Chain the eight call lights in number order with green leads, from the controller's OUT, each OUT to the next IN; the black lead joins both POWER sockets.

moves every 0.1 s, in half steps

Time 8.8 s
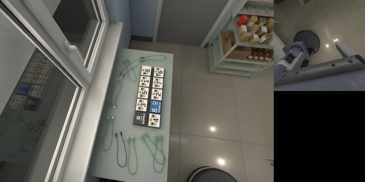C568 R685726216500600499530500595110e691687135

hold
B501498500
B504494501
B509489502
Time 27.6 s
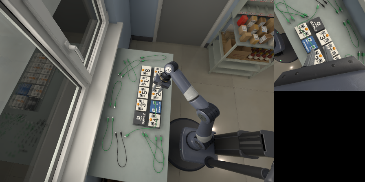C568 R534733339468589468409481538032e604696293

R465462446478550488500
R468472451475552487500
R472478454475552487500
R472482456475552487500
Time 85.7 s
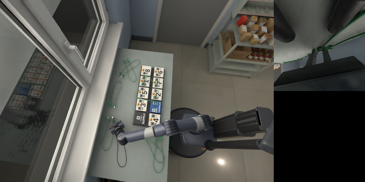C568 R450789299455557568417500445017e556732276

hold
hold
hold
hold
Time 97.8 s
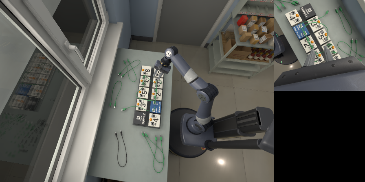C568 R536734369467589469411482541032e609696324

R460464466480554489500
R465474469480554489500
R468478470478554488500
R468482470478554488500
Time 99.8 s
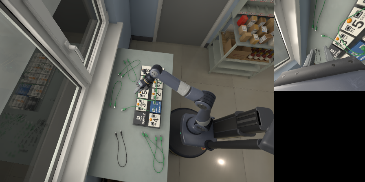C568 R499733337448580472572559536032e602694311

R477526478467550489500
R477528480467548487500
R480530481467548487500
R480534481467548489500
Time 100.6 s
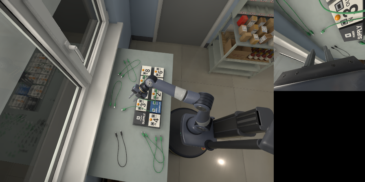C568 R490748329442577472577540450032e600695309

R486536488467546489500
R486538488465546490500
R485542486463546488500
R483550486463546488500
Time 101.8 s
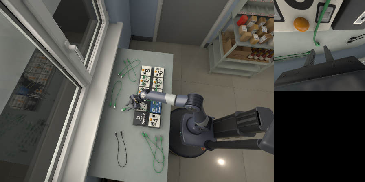C568 R480780322437574475530493405032e588701310

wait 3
R502498501
R502496501
R502496501
hold
hold
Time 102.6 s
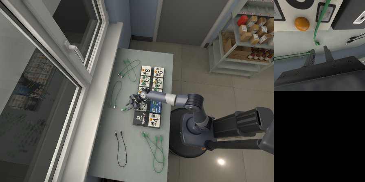C568 R480779322437574475531493405032e588701310

R494502502498500499500
R488508502497500497500
R482514501497500497500
R476516497497500497500
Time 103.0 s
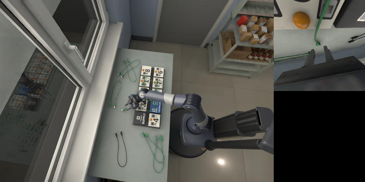C568 R477781322439574473530491405032e585703311

R477520494
R484522494498500499500
R490520495
R497518497
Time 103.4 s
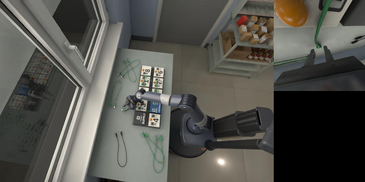C568 R473786321440575472530489405032e581706312

R499512498
R501506498
hold
hold
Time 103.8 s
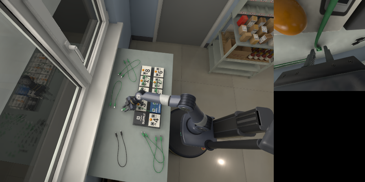C568 R473788321440575472530489405032e580707312

R502498501500500500468
hold
hold
hold
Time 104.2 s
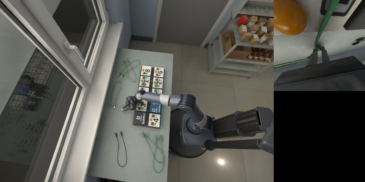C568 R473788321440575472530489405015e580707312

hold
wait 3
R502486499
R502470499
R506446500505494503500
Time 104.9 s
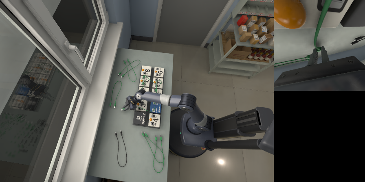C568 R473785321440575472530489405015e581706312

R511428501513486502500
R515426500524472503500
R515438500533460505500
R513448500537452505500
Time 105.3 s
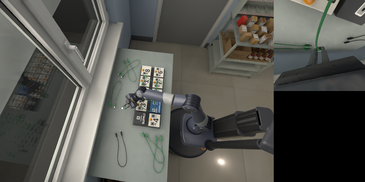C568 R475771321443578473548505413015e586702310

R513456500537452505500
R513462500537452505500
R515462502537452505500
R517462501537452505500
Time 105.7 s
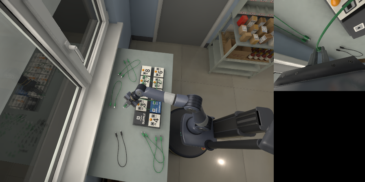C568 R478762321449583476575529441015e587701309

R519462501537452505500
R519464501537454505500
R521464500540454507500
R523466499540452507500
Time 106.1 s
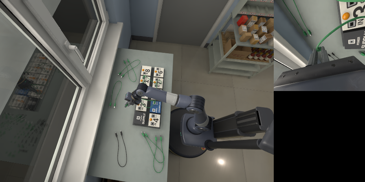C568 R482755321453586483588544481015e590699306

R527468500539450505500
R530472501537452505500
R534476500537452505500
R538482501537452505500
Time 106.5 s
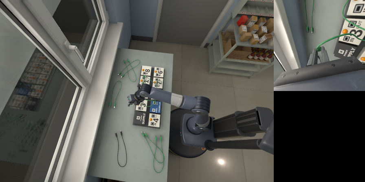C568 R488749321454588491584547528015e596695303

R540488500537454505500
R540494500537454505500
R540500502539452505500
R540506502539452505500
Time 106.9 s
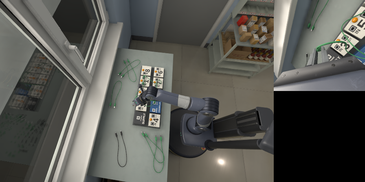C568 R496747322452587499565537567015e606691300

R540510500539452505500
R536518502537452505500
R530530501537452505500
R526550503537454505500
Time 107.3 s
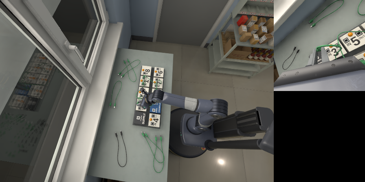C568 R504752322447585505534516593015e616688297

R521568502535458506500
R515578502522474504500
R509580502509490502500
R504560501
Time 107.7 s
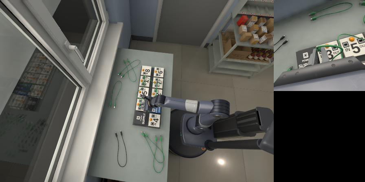C568 R507768322443582508513500599015e616688297

R502538499
R500516500
hold
hold
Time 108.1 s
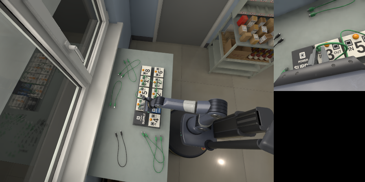C568 R507773322443582508513500599015e614689298

hold
R502502499
R502504499500498500500
R500506500
R500506500
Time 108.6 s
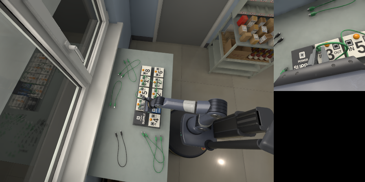C568 R507774322443582507513500599015e614689298

R500510500
R500512500
R500514500
R502514499
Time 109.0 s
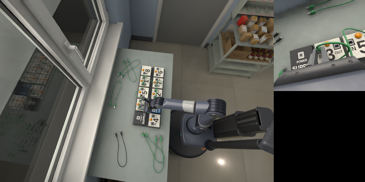C568 R507776322443582507513500599015e613689298

R502516499
R500520500
R500522500
R500524500
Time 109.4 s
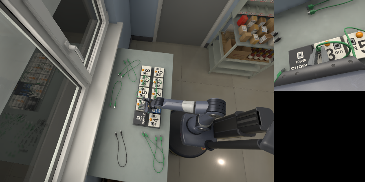C568 R507778322442581508513500599015e612689298

R500526500
R500528500
hold
hold
R500514500
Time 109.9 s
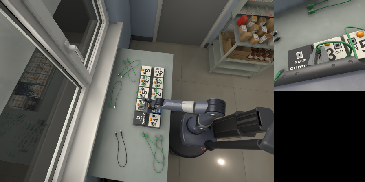C568 R507779322442581508513499599015e612689298

R501508502
R501500502
R500494500
R500490500
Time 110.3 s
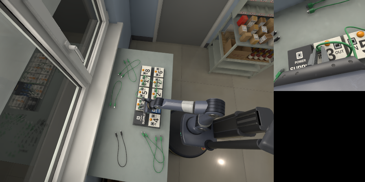C568 R507779322443582508513500599015e612689298

R500488500
hold
R502488501499500502500
hold
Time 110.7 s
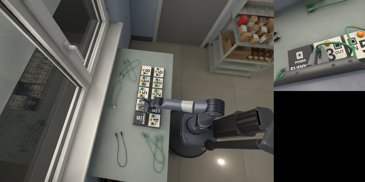C568 R507779322444583507512500599015e611689298

hold
R502500499
R502510499
R502514499
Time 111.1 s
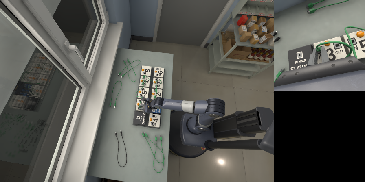C568 R507779322443582507513500599015e611689298

R502518499
R500520500
R500518500
R500512500
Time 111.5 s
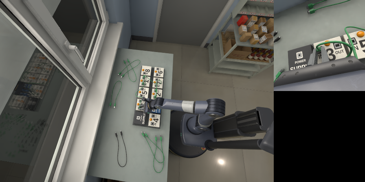C568 R507779322442581507513500599015e612689298

R500506500499500496517
R500502500
R502500499
hold
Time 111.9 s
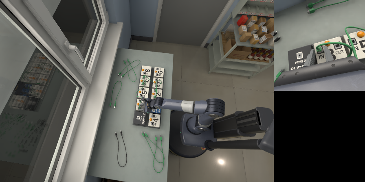C568 R507779322443582507513500599032e611689298

R504498501
R508490500
R516478499
R529458498
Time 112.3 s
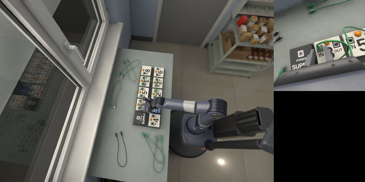C568 R509776321443582507513500599032e614689298

R538434495
R544412493
R544398495
R541402496
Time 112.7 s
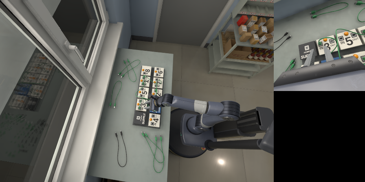C568 R519756320443582507513500599032e628687294

R530418497
R518444499
R510464499
R504484499
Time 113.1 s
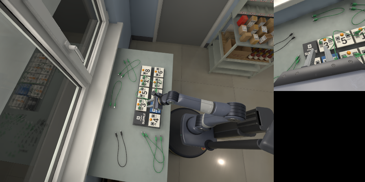C568 R522745320443582507513500599032e635686292

hold
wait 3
R501502502
hold
R500502500
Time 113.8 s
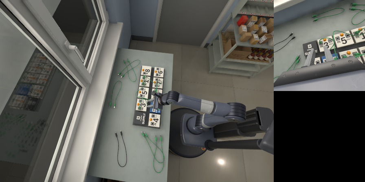C568 R522745320443582507513500599032e636686292

hold
R500500500
hold
R501500496502498499504
R502500485
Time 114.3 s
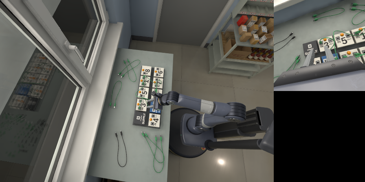C568 R522745319444582507512500599036e636686292

R505504469508492498500
R508508458517482495500
R508512452527472492500
R508514456534466490500
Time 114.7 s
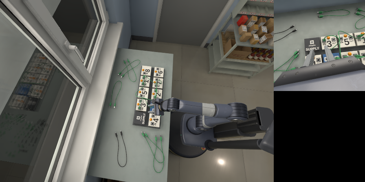C568 R524748310446583511496484599036e638686291

R507514460538460488500
R504514465538460488500
R504516465540458488500
R507518467540458488500
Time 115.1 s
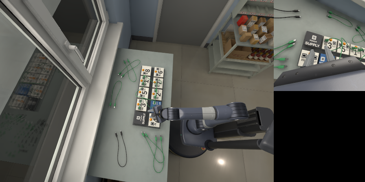C568 R525751302448583520465458584036e638686292

R507518467540458488500
R505518467540460488500
R505518469538460487500
R505520469538458487500
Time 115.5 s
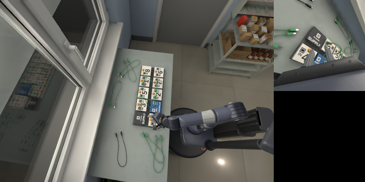C568 R526755295448581529438442553036e637686293

R505520469540458488500
R505520469540458488500
R505520469540460488500
R506520471538460488500
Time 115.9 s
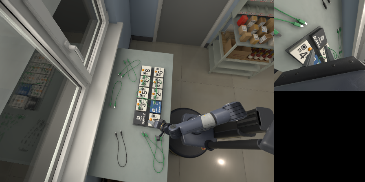C568 R527759288445575536422438512036e635686292

R505522469540458488500
R503520470538460488500
R505520469540460488500
R506518471538460488500
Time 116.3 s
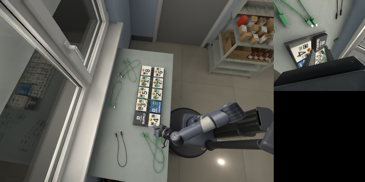C568 R528764281440569541420449469036e632686291

R506520471538458488500
R506520471538460488500
R505520469540460488500
R505520469540460488500
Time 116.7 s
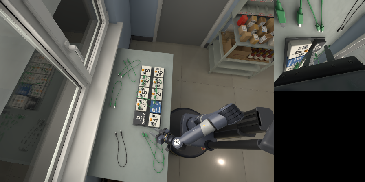C568 R529768274433562541432471433036e629687289

R505522467540458488500
R505526463538460487500
R501538462530466489500
R493552464521476494500
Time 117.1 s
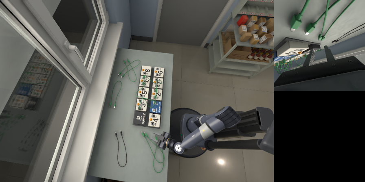C568 R530775266427558537452496412036e625687285

R489552476513486496500
R489538491
R492522502
hold
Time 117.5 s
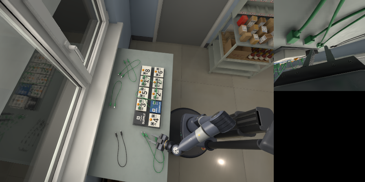C568 R528783264427557537456501410036e617689279

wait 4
R501498502
hold
hold
hold
R496498501500512500488
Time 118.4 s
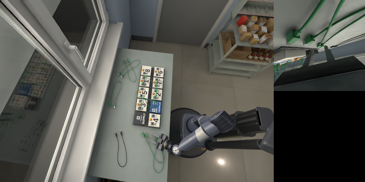C568 R528783264427557536456500410036e617689279

R494498502500526500500
R492502500500534500500
R491504505500536500500
R490506507500536500500
